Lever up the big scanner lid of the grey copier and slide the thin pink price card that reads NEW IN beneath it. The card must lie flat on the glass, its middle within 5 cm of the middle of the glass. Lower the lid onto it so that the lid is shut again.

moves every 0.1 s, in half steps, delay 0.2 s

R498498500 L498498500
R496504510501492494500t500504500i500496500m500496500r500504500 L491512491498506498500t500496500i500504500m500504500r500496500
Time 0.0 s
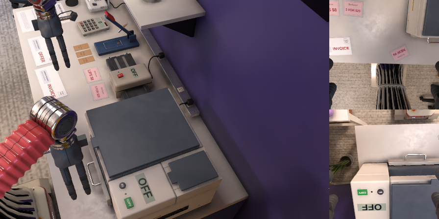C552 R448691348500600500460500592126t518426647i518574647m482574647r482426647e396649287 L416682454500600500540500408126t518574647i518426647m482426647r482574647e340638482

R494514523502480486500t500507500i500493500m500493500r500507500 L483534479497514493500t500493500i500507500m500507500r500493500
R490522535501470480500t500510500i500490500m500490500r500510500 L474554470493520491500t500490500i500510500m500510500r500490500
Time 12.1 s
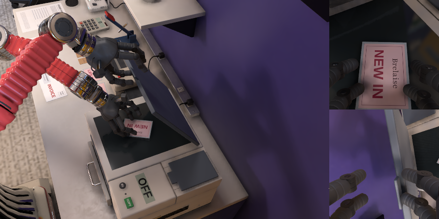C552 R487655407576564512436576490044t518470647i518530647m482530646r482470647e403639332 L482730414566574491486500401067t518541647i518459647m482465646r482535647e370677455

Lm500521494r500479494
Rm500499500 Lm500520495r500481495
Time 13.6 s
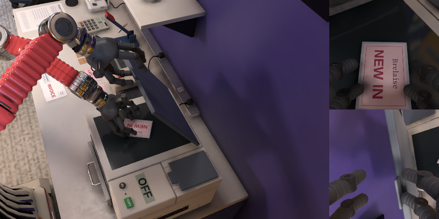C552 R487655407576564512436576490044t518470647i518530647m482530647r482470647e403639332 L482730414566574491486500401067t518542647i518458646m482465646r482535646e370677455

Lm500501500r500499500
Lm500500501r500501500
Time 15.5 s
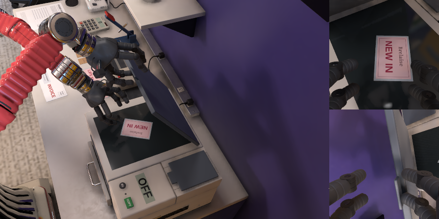C552 R487655407576564512436576490044t518470647i518530647m482531646r482470647e403639332 L468719422567574491486500401067t518542647i518458646m482458646r482542647e362663469

L410486557
L410490559
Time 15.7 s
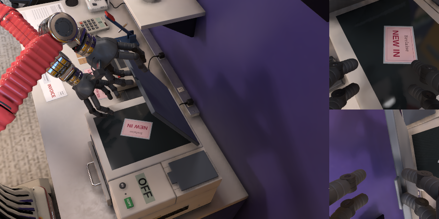C552 R487655407576564512436576490044t518470647i518530647m482531646r482470647e403639332 L459717428567574491486500401067t518542647i518458646m482458646r482542647e356657478

L412492559
Rm500499501 L412494559e425480565
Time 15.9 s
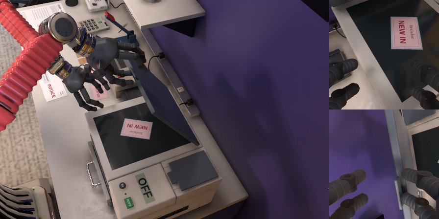C552 R487655407576564512436576490044t518470647i518530647m482531646r482470647e403639332 L450716434567574491486500401067t518542647i518458646m482458646r482542647e349653486

L414494557
L421496552
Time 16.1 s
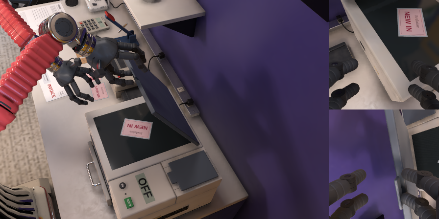C552 R487655407576564512436576490044t518470647i518530647m482531646r482470647e403639332 L441715440567574491486500401067t518542647i518458646m482458646r482542647e341651494

Rm500498500 L430498544
L446498534
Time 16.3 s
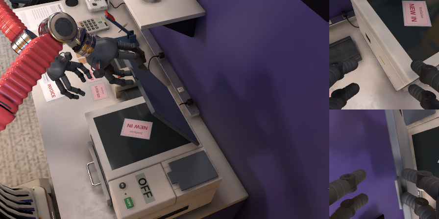C552 R487655407576564512436576490044t518470647i518530647m482531647r482470647e403639332 L432715446567574491486500401067t518542647i518458646m482458646r482542647e333649500

L461498526
Rm500499499 L477498515
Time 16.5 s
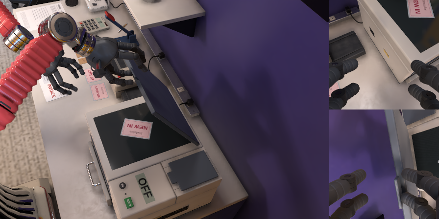C552 R487655407576564512436576490044t518470647i518530647m482531647r482470647e403639332 L425715450567574490486500401067t518542647i518458646m482458646r482542647e326650506

L491498505
hold
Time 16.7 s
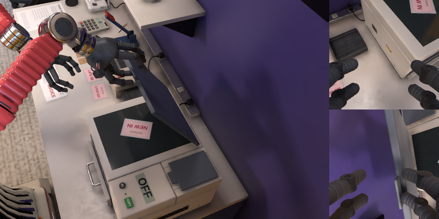C552 R487655407576564512436576490044t518470647i518530647m482531647r482470647e403639332 L422715453567574491486500401067t518542647i518458646m482458646r482542647e322650509

hold
R491516503
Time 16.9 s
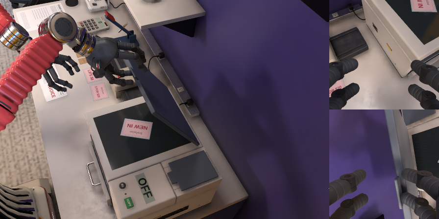C552 R487655407576564512436576490044t518470647i518530647m482531647r482470647e403639332 L421715453566574491486500401067t518542647i518458646m482458646r482542647e321651510

R485536504
R483548503
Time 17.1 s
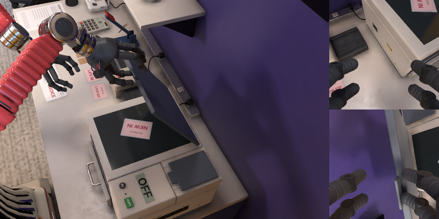C552 R487655407576564512436577490044t518470647i518530647m482531647r482470647e403639332 L421715453566574491486500401067t518542647i518458646m482458646r482542647e321651509

R483552503m500506502 L500498500
R478550500m500514504
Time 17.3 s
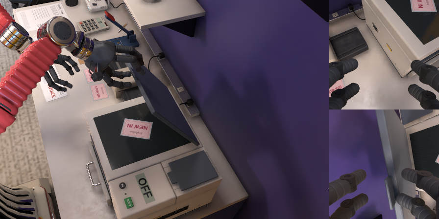C552 R485659408576564512437577490044t518470647i518530647m482521644r482470647e403639331 L421715453566574491486500401067t518542647i518458646m482458646r482542647e321651509

R469538491m500509502e497498469
R447536475500500502500m500503501e493494456
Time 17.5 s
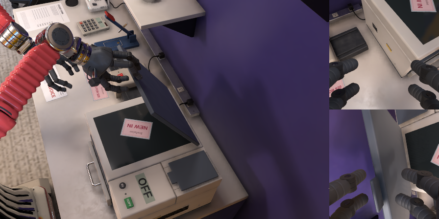C552 R483665408576564512436577490044t518470647i518530647m482526646r482470647e404640329 L421715453566574491486500401067t518542647i518458646m482458646r482542647e321651509

R430552469499500506500e494500448
R430564469499500508500t500503499m500499500e498506449
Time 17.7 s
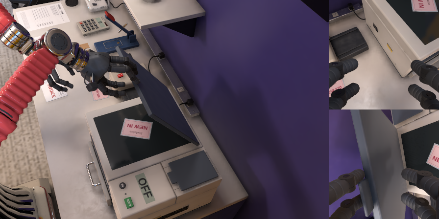C552 R480668407576564512437577490047t518467647i518530647m482531647r482470647e404640326 L422715453566574491486500401067t518542647i518458646m482458646r482542647e321651510

R436568472499500508500e499508455
R439572474499500508500t500503499e502512464
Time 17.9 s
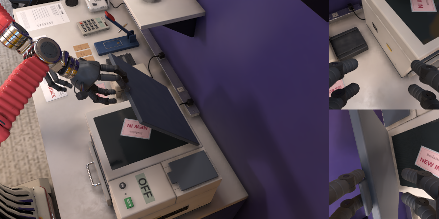C552 R472675404575566512435575490047t518467647i518530647m482531647r482469647e403640320 L421715453566574491486500401067t518542647i518458646m482458646r482542647e321651509

R443578475498500510500e505516470
R451582478498500510500t500503500e508520475
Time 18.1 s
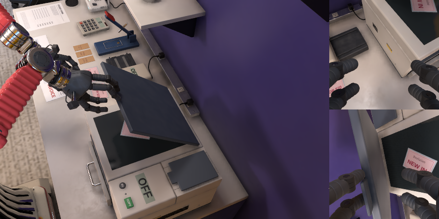C552 R466682401573567512434574490046t519468647i518530647m482531647r482469647e403641315 L421715453566574491486500401067t518542647i518458646m482458646r482542647e321650509

R456582481498500510500t500503500e509522481
R462584484498500510500e512524488 Le501494496
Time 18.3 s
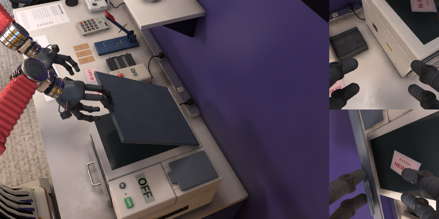C552 R460691398571569511431572489045t519469646i518530647m482531647r482469647e403643312 L421715453566574491486500401067t518542647i518458646m482458646r482542647e321651510

R468586487498500510500e515528492
R474590488498500510500e518530499
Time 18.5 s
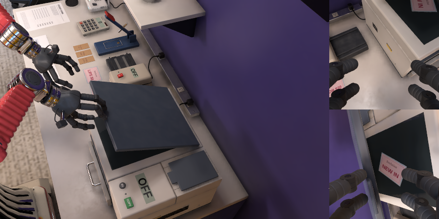C552 R455699396569571511429570489043t519471646i518530647m482531647r482469647e404645310 L421715453566574491486500401067t518542647i518458646m482458646r482542647e321651510

R479588491499500508500t499500500e520532503
R485578494499500506500e517528505
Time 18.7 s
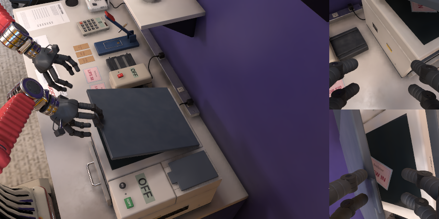C552 R452709395567574511427568489043t519471646i518530647m482531647r482469647e405647309 L421715453566574491486500401067t518542647i518458646m482458646r482542647e321650509

R489566494499498504500t500499500
R492554497
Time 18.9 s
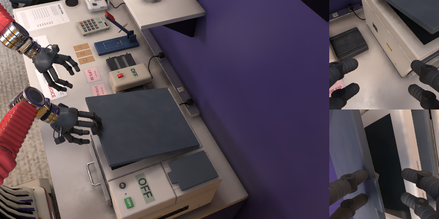C552 R450719394565575510425566489043t518471646i518530647m482531647r482469647e407651309 L421715453566574491486500401067t518542647i518458646m482458646r482542647e321650509

R494540497500500502500
R496530497t500499501
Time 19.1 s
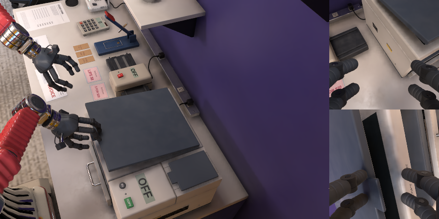C552 R449725394564576510425565488043t518471646i518530647m482531647r482469647e409654310 L421715453566574491486500401067t518542647i518458646m482458646r482542647e321650509

R496520499
R498514500
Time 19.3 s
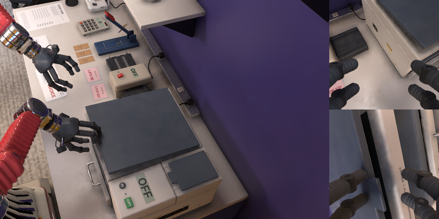C552 R449729393564577510424564488044t518470646i518530647m482531647r482469647e410656310 L421715453566574491486500401067t518542647i518458646m482458646r482542647e321650509

R498512500
R498510500
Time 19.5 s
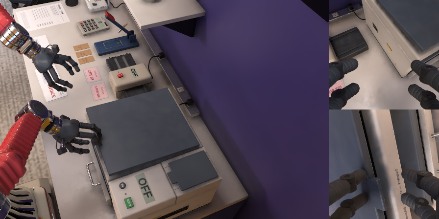C552 R448732393563577510424564488045t518469647i518530647m482531647r482469647e411657311 L421715453566574491486500401067t518542647i518458646m482458646r482542647e321650509

R498508500
R498506500
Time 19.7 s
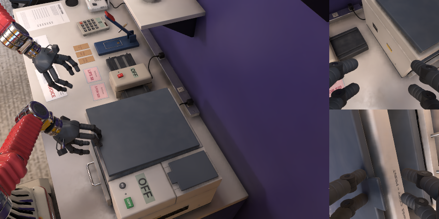C552 R448733393563577510424564488044t518469647i518530647m482531647r482469647e412658311 L421715453566574491486500401067t518542647i518458646m482458646r482542647e321650509

R498506500
Rt500500499
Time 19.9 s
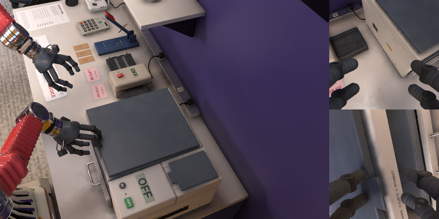C552 R448734393563577510424564488045t518469647i518530647m482531647r482469647e412659311 L421715453566574491486500401067t518542647i518458646m482458646r482542647e321650509

hold
hold
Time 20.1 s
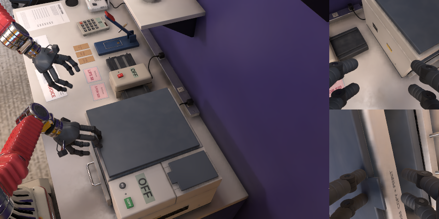C552 R448735393563577510424564488045t518469647i518530647m482531647r482469647e412659311 L421715453566574491486500401067t518542647i518458646m482458646r482542647e321650509

hold
R483490495t500498500i500502500m500502500r500498500e494488499
R463482492t500495500i500506500m500506500r500494500
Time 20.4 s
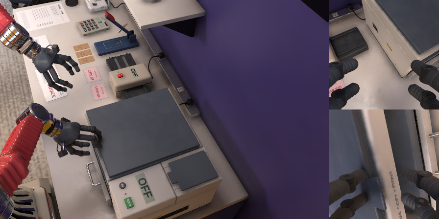C552 R448735393563577510424564488045t518469646i518530647m482531647r482469647e412659311 L421715453566574491486500401067t518542647i518458646m482458646r482542647e321650509

R439472498t500491500i500509500m500509500r500491500
R424468506t500489500i500511500m500511500r500489500
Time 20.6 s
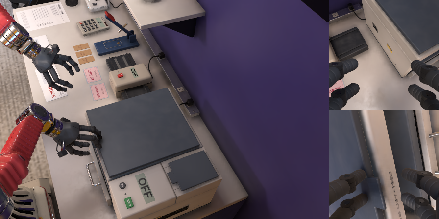C552 R447735393563577510424564488045t518469646i518531647m482531647r482469647e412658311 L421715453566574491486500401067t518542647i518458646m482458646r482542647e321650509

R417468513t500491500i500510500m500510500r500490500e489466529
R420470518r500494500
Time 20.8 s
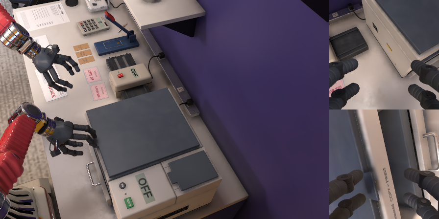C552 R441732393563577510424564488054t518465646i518535647m482535647r482465647e411656311 L421715453566574491486500401067t518542647i518458646m482458646r482542647e321650509

R432472522
R447480518
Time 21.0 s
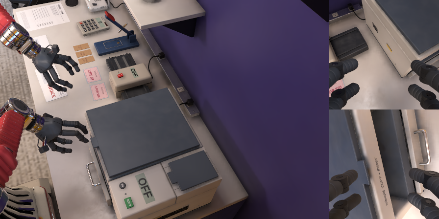C552 R433729394563577510424564488067t518458646i518542647m482542647r482458647e410653313 L421715453566574491486500401067t518542647i518458646m482458646r482542647e321650509

R470488509
hold
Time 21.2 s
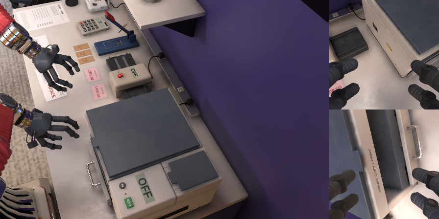C552 R425726396564577510424564488072t518456646i518544647m482545647r482456647e409650317 L421715453566574491486500401067t518542647i518458646m482458646r482542647e321650509

R498496500
hold
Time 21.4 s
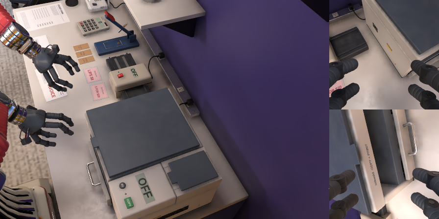C552 R422725398564577510424564488072t518456646i518545647m482545647r482456647e408648320 L421715453566574491486500401067t518542647i518458646m482458646r482542647e321650509

hold
hold
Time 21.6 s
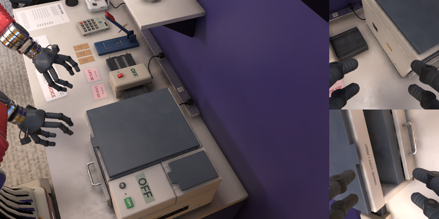C552 R422725398563577510424564488072t518456646i518545647m482545647r482456647e408648320 L421715453566574491486500401067t518542647i518458646m482458646r482542647e321650509

hold
hold
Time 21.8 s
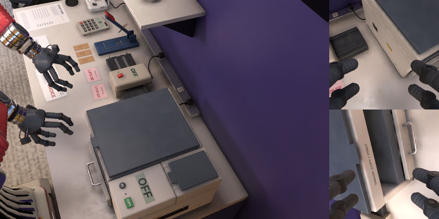C552 R422725398563577510424564488072t518456646i518545647m482545647r482456647e408648320 L421715453566574491486500401067t518542647i518458646m482458646r482542647e321650509

hold
hold
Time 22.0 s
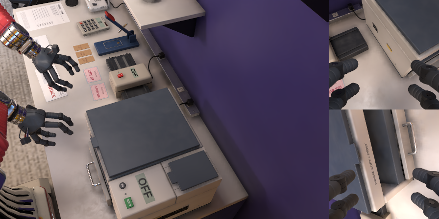C552 R422725398563577510424564488072t518456646i518545647m482545647r482456647e408648320 L421715453566574491486500401067t518542647i518458646m482458646r482542647e321650509

hold
hold
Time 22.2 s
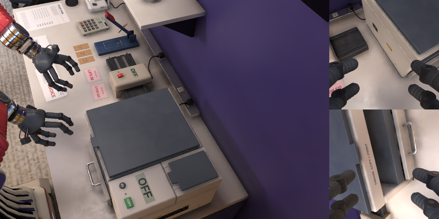C552 R422725398563577510424564488072t518456646i518545647m482545647r482456647e408648320 L421715453566574491486500401067t518542647i518458646m482458646r482542647e321650509

done
